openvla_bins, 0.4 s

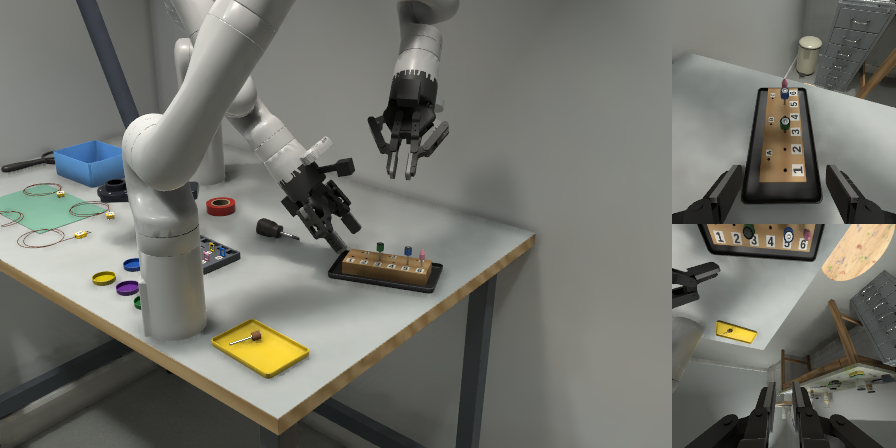R 103 -95 1122, -18 91 -37, 97 10 -22, 18. L 18 20 1285, 62 78 12, -31 38 -87, 82. Camera 1404, 0 -91 -40

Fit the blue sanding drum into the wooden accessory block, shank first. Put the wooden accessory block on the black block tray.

128 128 128 128 128 128 53 109 97 121 128 128 128 255
